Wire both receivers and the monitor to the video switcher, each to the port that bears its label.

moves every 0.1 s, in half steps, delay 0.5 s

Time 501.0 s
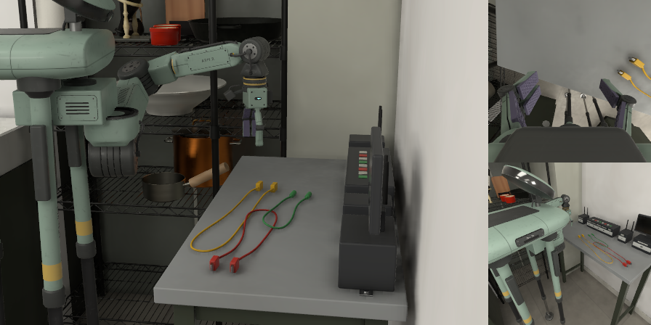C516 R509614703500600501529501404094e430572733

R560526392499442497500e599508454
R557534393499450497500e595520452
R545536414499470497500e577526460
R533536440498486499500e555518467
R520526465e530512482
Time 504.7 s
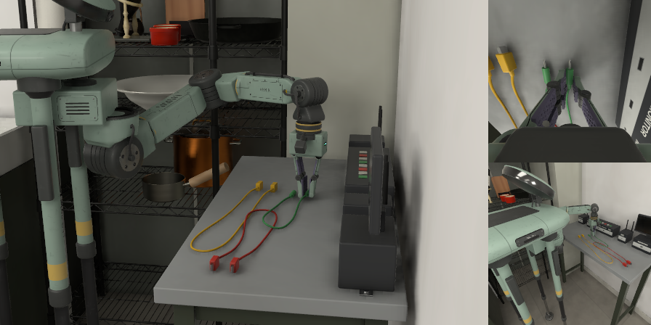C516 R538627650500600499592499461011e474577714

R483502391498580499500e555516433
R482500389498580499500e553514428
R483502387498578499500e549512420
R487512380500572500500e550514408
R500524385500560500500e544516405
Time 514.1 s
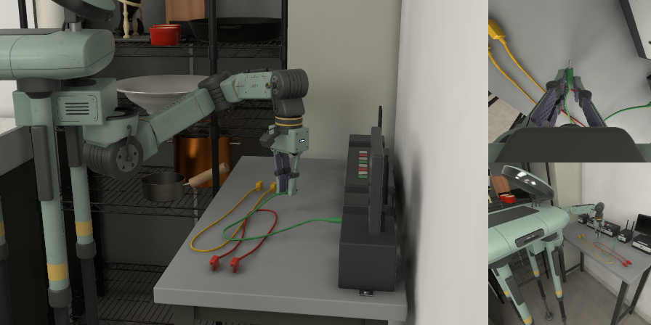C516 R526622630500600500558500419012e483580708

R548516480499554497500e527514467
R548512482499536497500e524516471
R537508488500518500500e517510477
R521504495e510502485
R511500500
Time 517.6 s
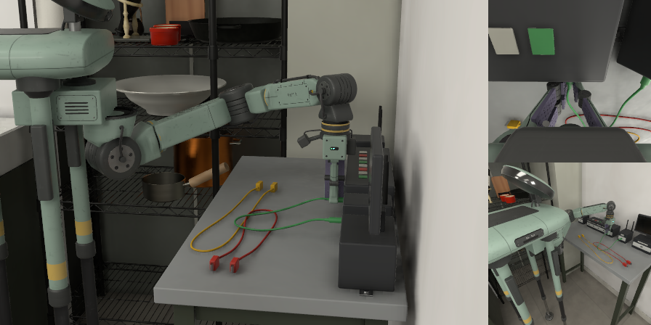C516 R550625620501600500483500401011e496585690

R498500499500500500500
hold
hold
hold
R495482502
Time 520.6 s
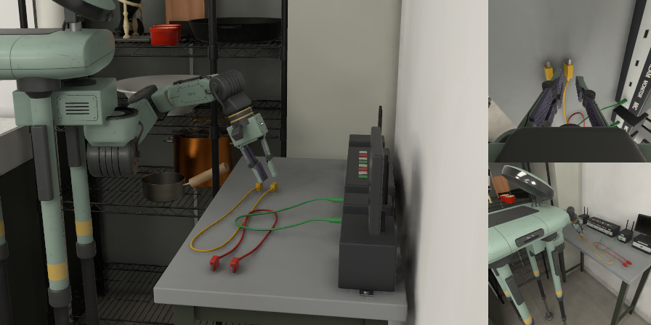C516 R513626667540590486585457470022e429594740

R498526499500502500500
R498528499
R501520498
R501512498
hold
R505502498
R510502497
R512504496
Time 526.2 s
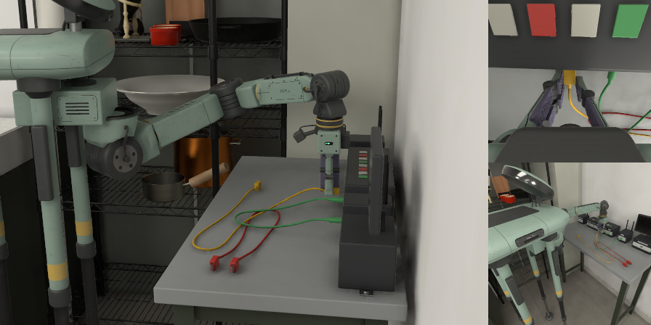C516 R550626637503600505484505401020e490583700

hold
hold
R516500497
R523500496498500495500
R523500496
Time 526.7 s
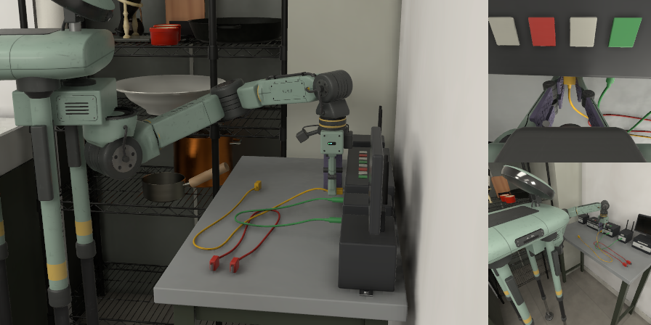C516 R552626637503600505483505402020e490583700

hold
hold
R506500500500500496500
R497500501500500500500
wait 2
R497500501500500500513
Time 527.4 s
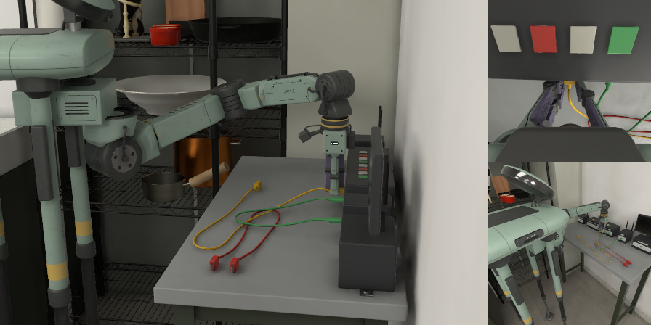C516 R553626637503600504483505402020e491584699

hold
hold
hold
hold
hold
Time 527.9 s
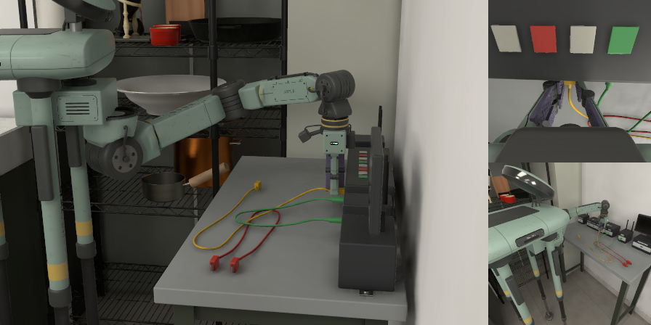C516 R553626637503600504483505402020e491584699

R496482500e496484499
R489464502500498500500
R468458511496490499500
R447468523493478497489
R432480539486460493500e436494574
R425492547480444490500e416500588
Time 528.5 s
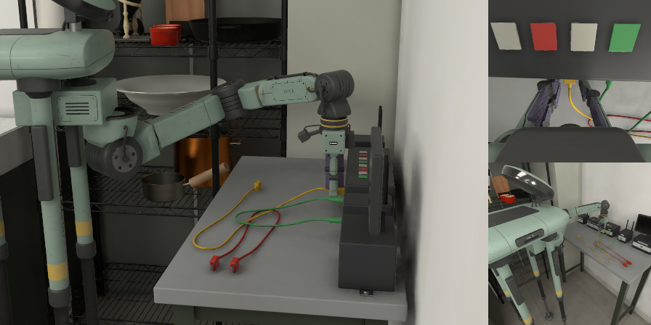C516 R552626637503600504483505402033e490583699

R426500549478434490500
R434504546476432489500
R439504543476432489500
R440504541476432489500e397514564
R437504543476432489500e389510557
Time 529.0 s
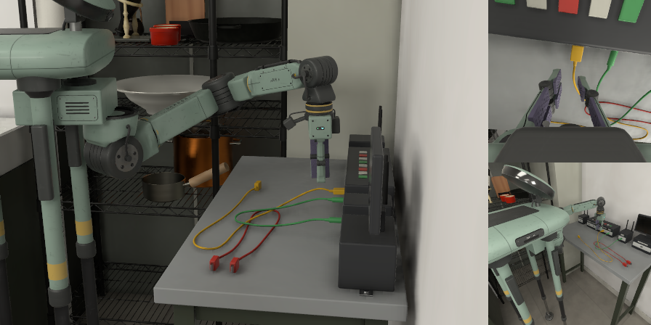C516 R541618643507600498504498400022e478580713

R436506544476434489500
R432514549476434489500
R427522552478436490500
R434526544483452494500
R448528536489470496500e410532513
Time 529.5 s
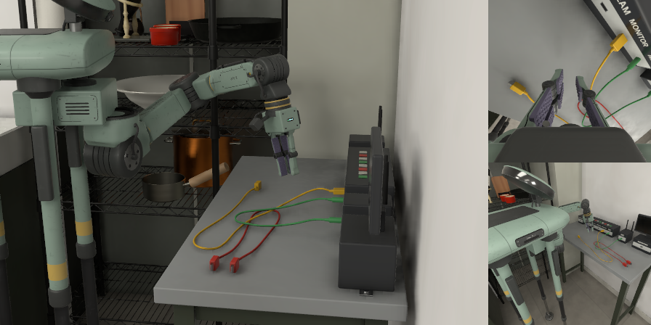C516 R524618654523596487559475423022e451584731

R467522524
R482514513
R492506505
hold
R499500502
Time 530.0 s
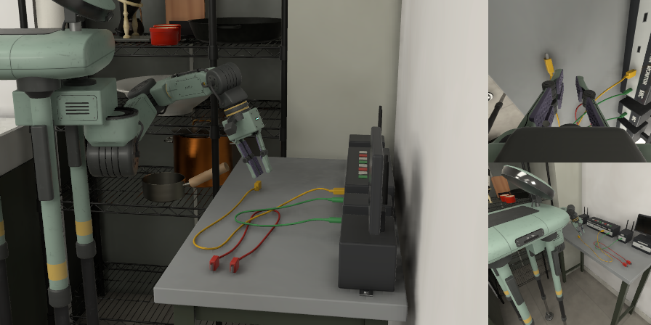C516 R507623666539591486584458467022e422592740

hold
hold
hold
hold
R498500506500496500500
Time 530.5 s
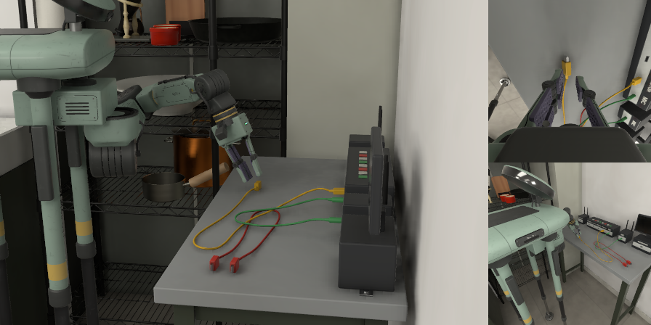C516 R503626669540591486585458469022e418594740

R495502509500494500500
R495512507
R499524502
R500526500
R500520500
R500512500
R503506499
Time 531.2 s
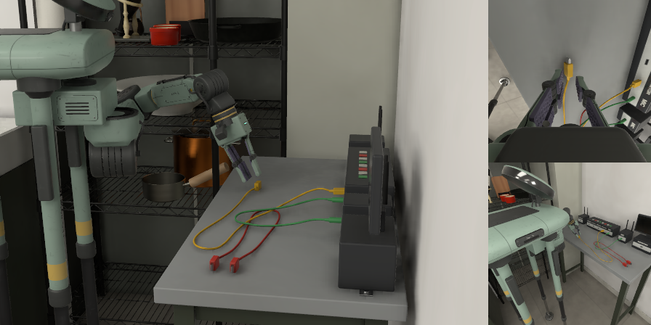C516 R502626670540591487586458472022e416595740

R505502498
R510502497
R514504497
R514506497
R512508496501500503500
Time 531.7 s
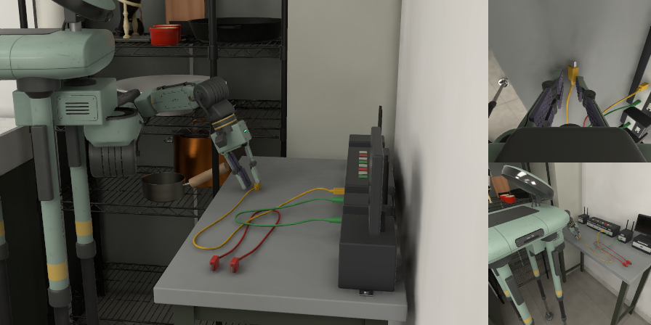C516 R503631670540590487586457471022e416597741

R510510497502500507500
R508512496506500519500
R508512496510500531500e568444485
R510506497512500537500
R507504498514500537500
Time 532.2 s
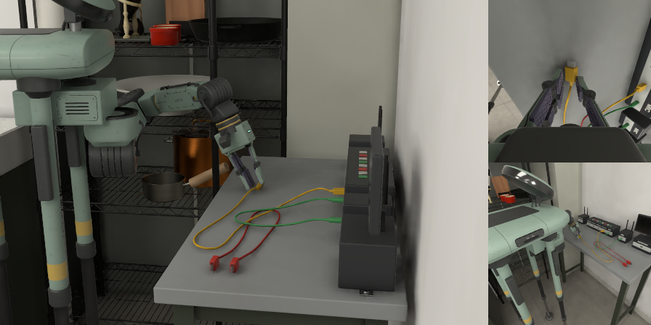C516 R506631669540590487586457471022e420597741

R505504498512500537500
R506504496513500535500
R503504497509500522500
R500502500503500510478
R499500502
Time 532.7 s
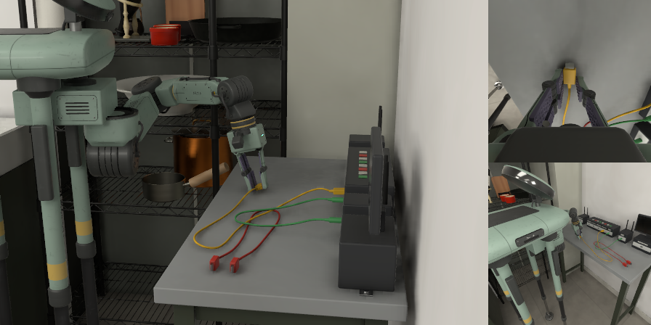C516 R508633669517598494593482469022e435585737

hold
hold
hold
hold
hold
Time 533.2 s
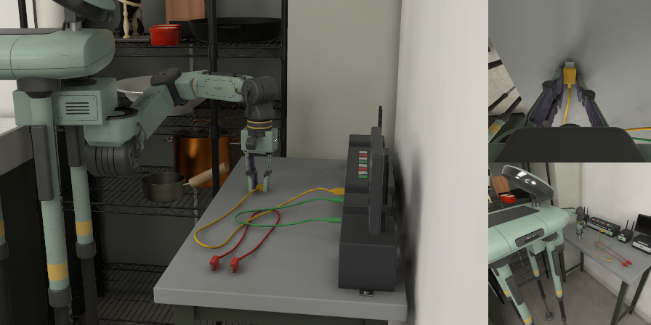C516 R508634668500600500595500469021e446581733

hold
R500466496500502500500
R501434485500504500500
R506424451500514500500e535456470
R510438416502526501500e564456456
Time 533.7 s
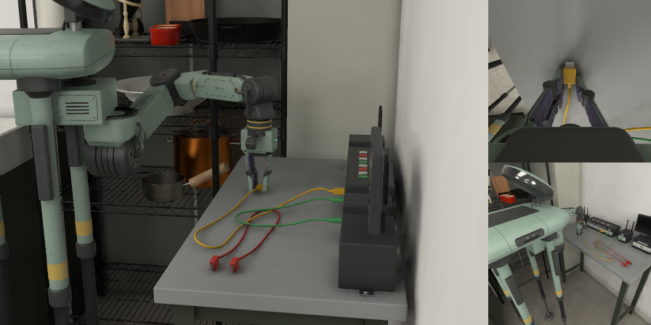C516 R508634668500600500595500469020e446581733

R515466386502538501500e589468444
R517490376500542500500e598482438
R515500369497548501500e601490429
R514500371497552501500e598494421
R514500371498554499500
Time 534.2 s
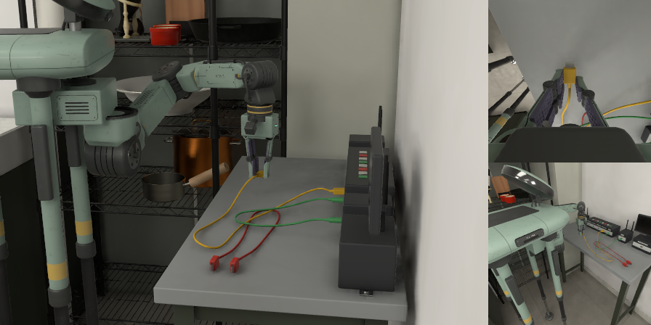C516 R509620659500600500591500459020e452573727

R515500369498556499500
R516502367498556499500
R515502369500556500500e576506390
R516500367500558500500e566504382
R517500370498556499500e556508380
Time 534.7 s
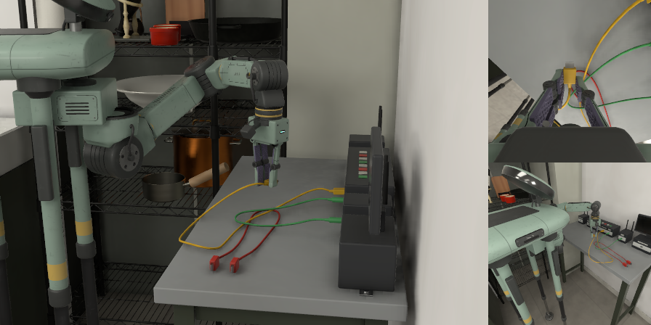C516 R513619626499600501566501425020e478570708

R516502371498550499500e545514380
R516502367498548499500e537514373
R516502371498542499500e526516375
R519502368498538499500e515514369
R526516375498528499500e507522374
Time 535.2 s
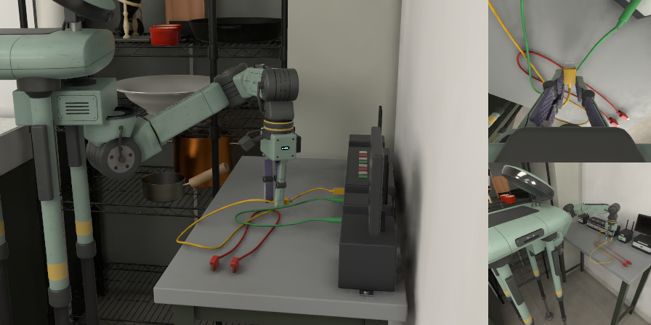C516 R517619592498600502521502402020e497572678

R535526385499518497500e498524380
R545532419e495522411
R554528454
R548518482
R530510494
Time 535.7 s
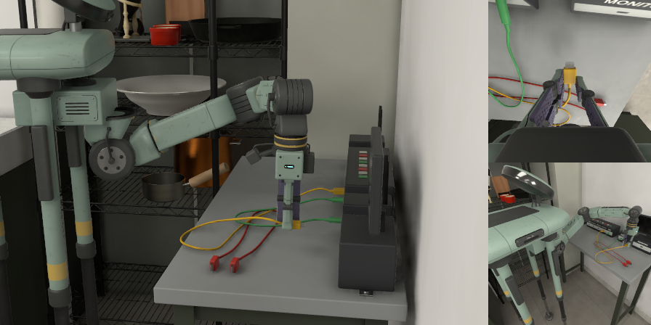C516 R521620558498600502485502401020e502576643

R515502501
R507500503
hold
hold
hold
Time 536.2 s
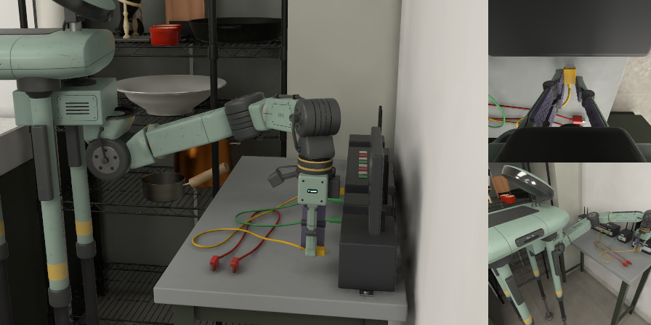C516 R531625546499600502482502402020e501581628

R506500500
R513500500
R515500499
R514500497
R514498497
R514500497499500497500
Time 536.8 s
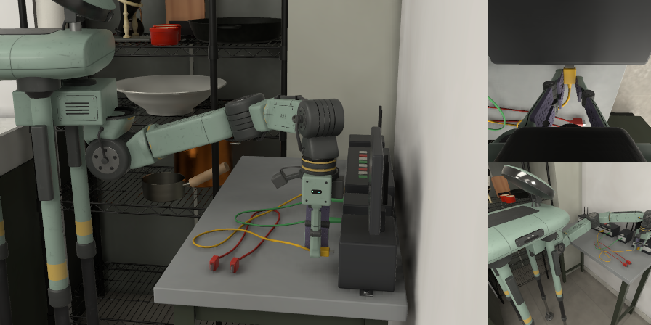C516 R532625546499600502482501402020e501581628

hold
hold
R518500498500500496500
R525500496498500493500
R523500496
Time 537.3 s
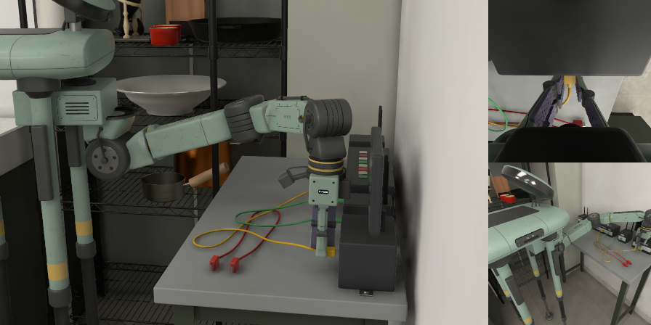C516 R535625546498600502482502402020e501582626

hold
hold
hold
R506500500498500499500
R499500502499500502500
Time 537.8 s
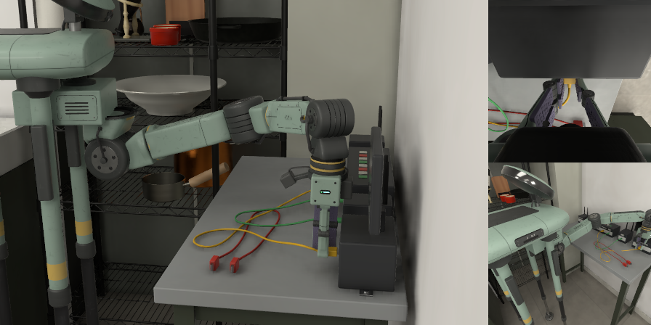C516 R536625546499600502482502402020e501582625

R497500501
hold
hold
R497500501500500500513
hold
hold
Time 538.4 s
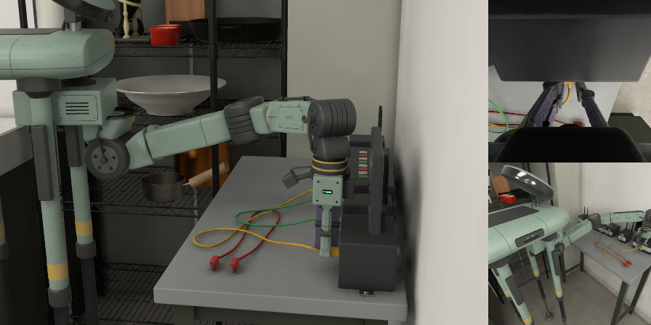C516 R537625545499600502482501402020e501582625

hold
hold
hold
hold
hold
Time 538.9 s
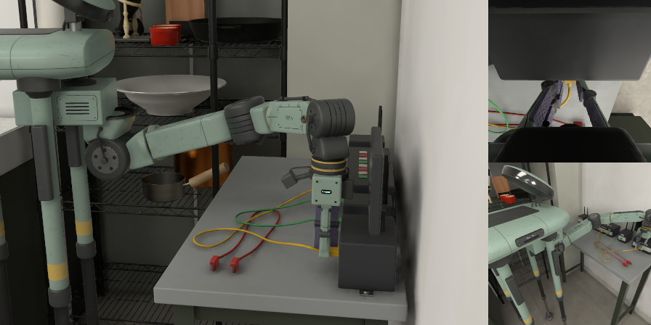C516 R536625546499600502482501402031e501582626

R496482500
R489464502499502502500
R471458502497514503500e496478511
R457468505495532509489e500484522
R447484506491552514500e507500526
R443494504489566517500e511514523
R447500504487572518500e513524518
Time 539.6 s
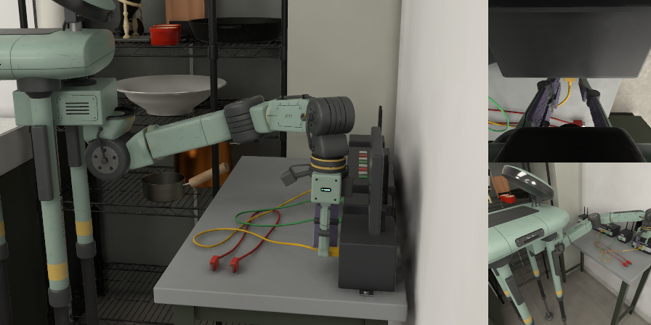C516 R535622546498600501481501402033e501581626

R450502503486572520500e511530511
R454506504486572520500e510532502
R454508504488574521500e503518497
R454510504489574519500e500508494
R452512503487572518500e498502493
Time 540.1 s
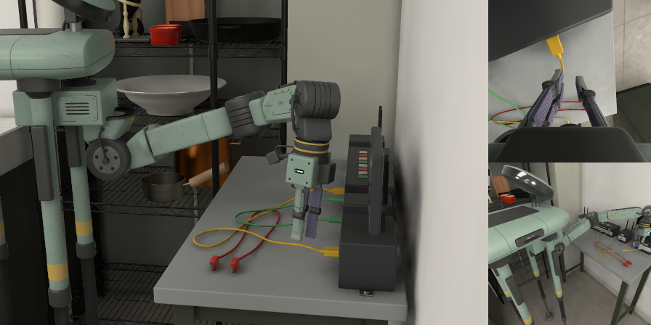C516 R522618547487599496440489421022e502581631

R449516504486572520500e499506491
R449518504487570518500e499504487
R452522503490560515500e497502490
R456522503491544512500e501508498
R469516503495522507500
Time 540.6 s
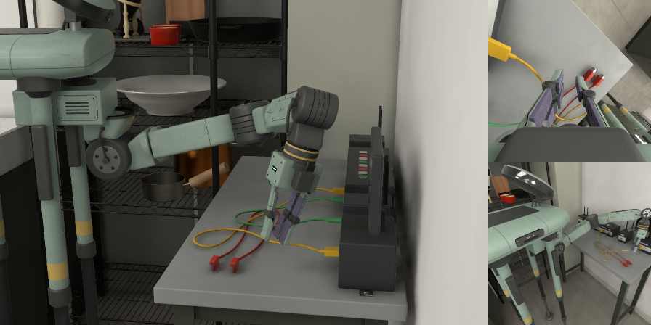C516 R510620548468595500408469475022e503585631

R480512503
R491506501
R496502500500500500500
hold
hold
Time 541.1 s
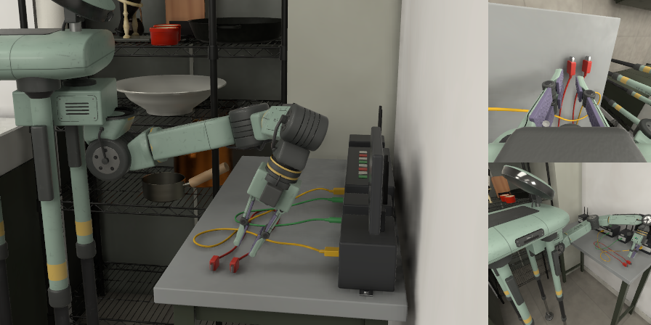C516 R499625549459591509412458520022e504587630

R500502500
hold
hold
hold
R503512497500502500500
R506524496500504500500
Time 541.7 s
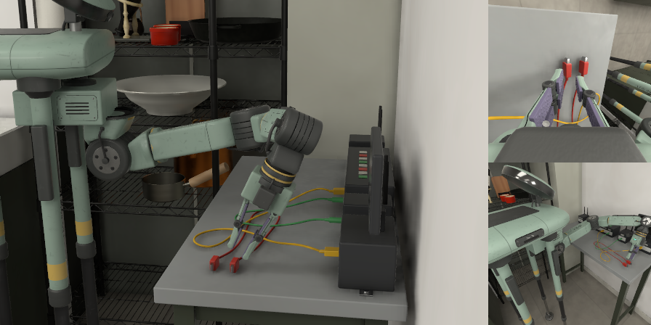C516 R497626549459591509412458520022e504587630

R506526496500504500500
R503520499
R500512500
R497506501
R493504502
R489504502
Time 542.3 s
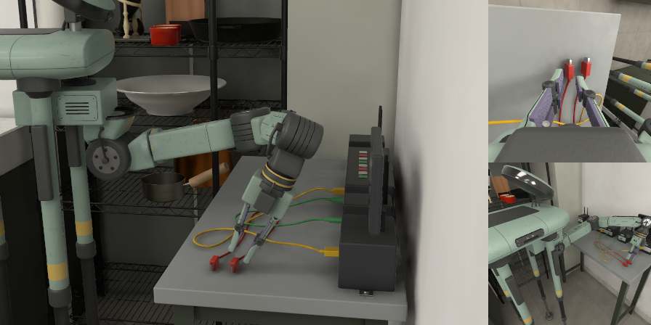C516 R498629549459591510412457522022e504590629

R488504504
R488506504
R489510502501500498500e500496511
R490512503498500493500
R493512502496500482500
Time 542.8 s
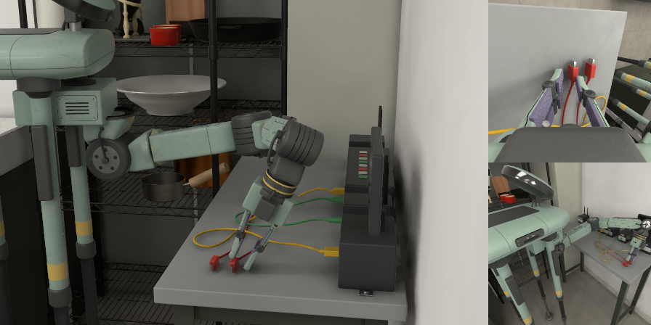C516 R497631549459591510412458522022e504591630

R493510502493500467500
R491504501491500462500
R492504504491500462500e494460528
R495504502490500464500
R495504502490500464500
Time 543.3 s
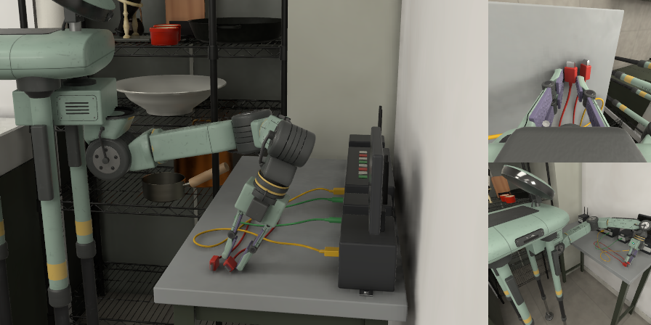C516 R494632550462592509411460522022e505589633

R496502500493500478500
R498500499499500491478
hold
hold
hold
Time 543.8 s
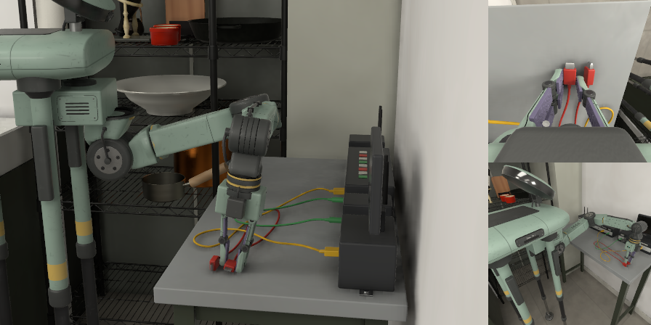C516 R492634550493600502403493524022e503580639

hold
R500502500
hold
hold
hold
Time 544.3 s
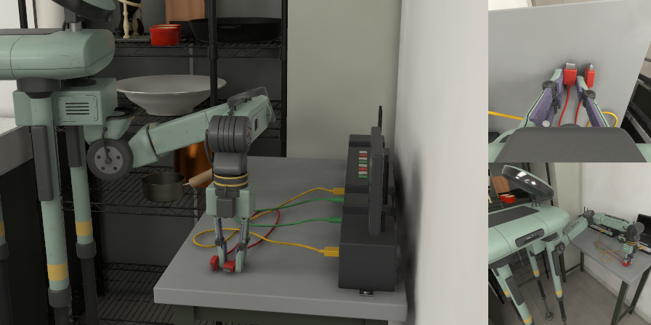C516 R492634550500600500403500525022e503579639

hold
hold
R502466505500498500500
R506434513500496500500e489466513
R518424543500486500500e488458543
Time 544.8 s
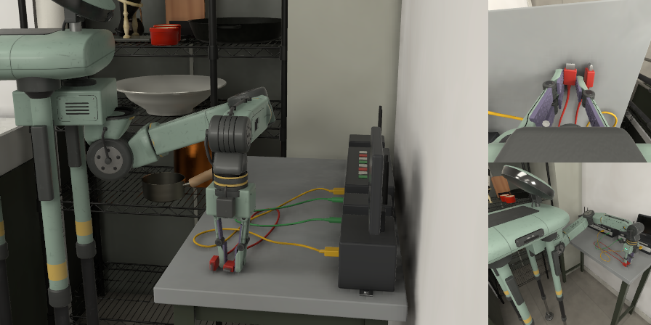C516 R492634550500600500403500525020e503579639

R533438577502474501500e490464573
R546466605502462501500e492478600
R550488613502456501500e490488607
R551498620504450501500e483492613
R551502621504446501500e479500607
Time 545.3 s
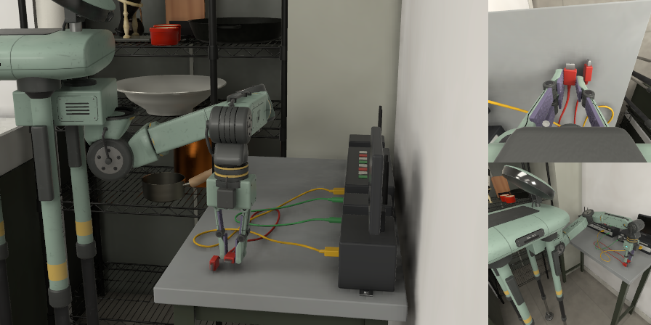C516 R493625552500600500403500522020e502574643

R551502621504442501500e483524603
R550500617504442501500
R552500618504440501500
R551500620504438500500
R549500619504440500500e453494579
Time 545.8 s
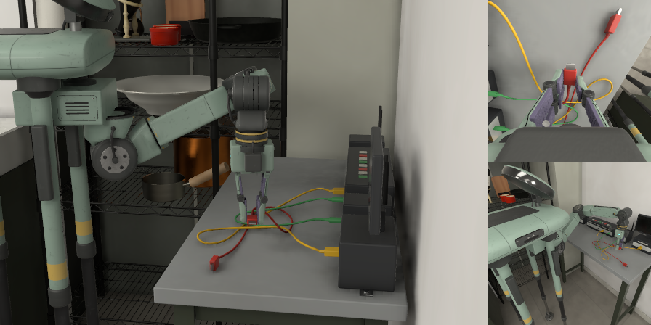C516 R505619580499600501401500485020e498571671

R551500620504440500500e449490573
R552500618504442501500e451492563
R553502620504442501500e453498557
R550502617504448500500e458502550
R551500621504450500500e460500545
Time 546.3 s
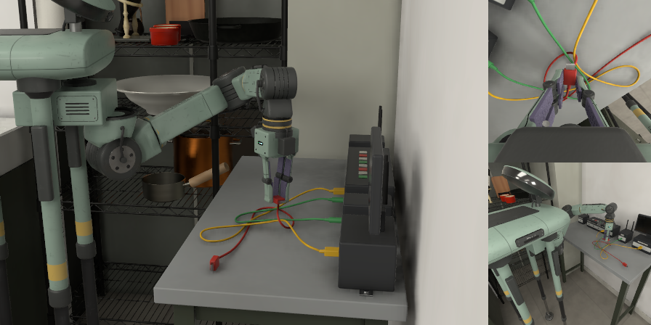C516 R518619610498600502423500436020e489574695

R551500620504456500500e465500536
R553502616503462499500e472504528
R555514608503474499500e483514522
R562524602502486501500e498520512
R565530567502494501500e517520496
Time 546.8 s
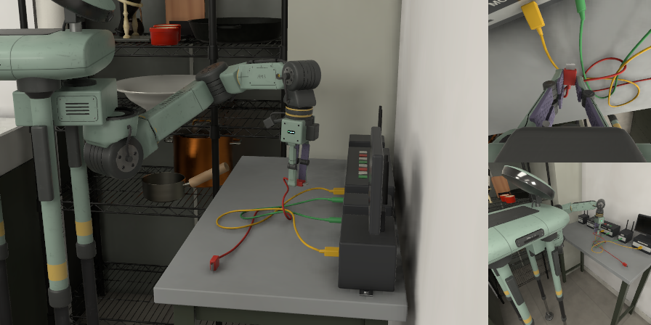C516 R531619641496600503464502407020e478574710

R562528530e527508478
R546518502e524498475
R529506496
R515500495
hold
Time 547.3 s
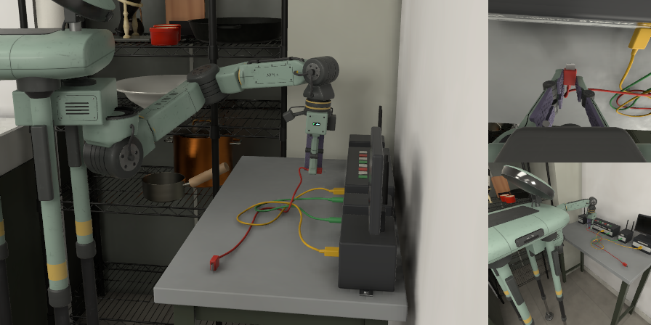C516 R546622670494600503488502401020e475577714

hold
R501500498
hold
hold
hold
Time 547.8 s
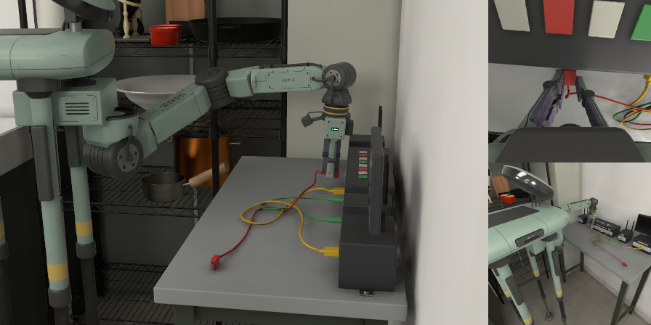C516 R555625671494600504489503401020e479577710

hold
hold
hold
R498500499
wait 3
R506500500
R511500500
R514500497
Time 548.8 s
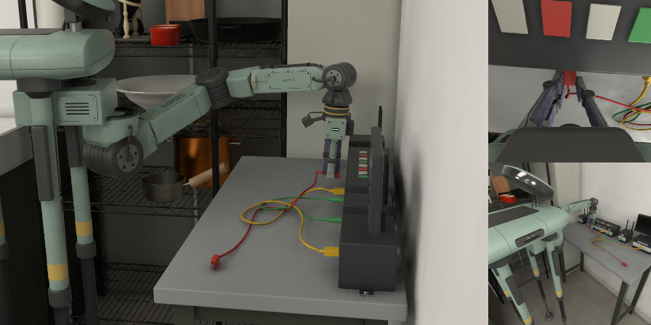C516 R555625671494600504489503401020e479577710

R514500497
R514500497499500497500
R513500499500500496500
R511500498
hold
hold
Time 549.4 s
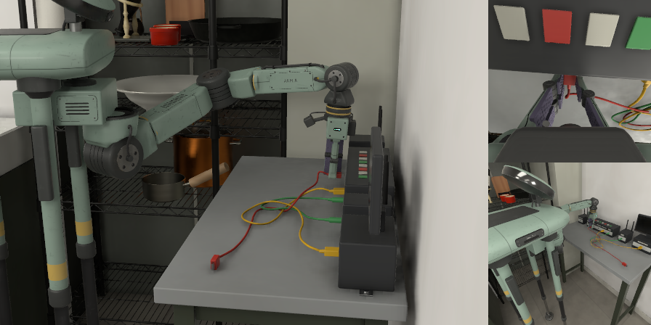C516 R557625670494600504489503401020e481578708

hold
R506502500499500487500
R504502500498502476500
R504502500498502478500
R507500498499500487500
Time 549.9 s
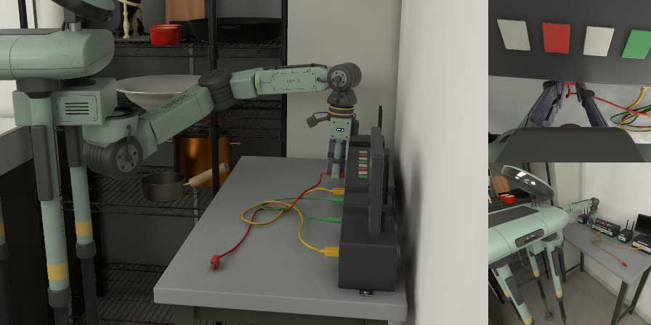C516 R558625670494600504489503401020e482578708

R516496497501500498500e505492491
R523494496502500505500
R525494496
hold
hold
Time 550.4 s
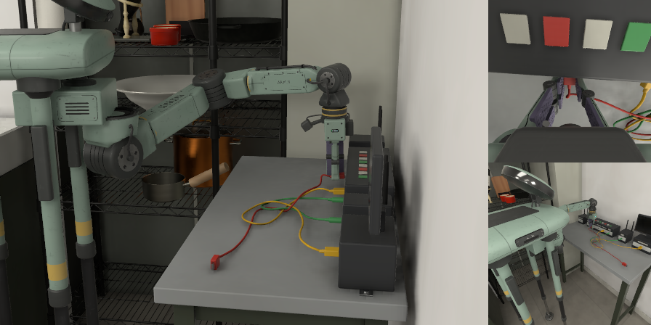C516 R558626670505600502488503401020e477579713

R518498496
hold
R518498496499498491500
R521500495498500489500
R521500495499500487500
R518500496499500487500
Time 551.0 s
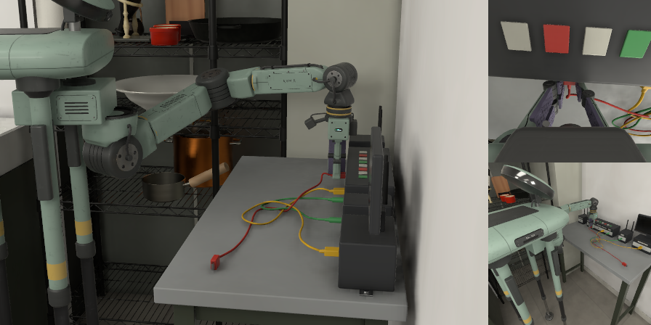C516 R559626670500600503488503401020e480578710

hold
hold
R521500495500500489500
R521500495500500487500
R521500495501500485500
R521500495501498485500
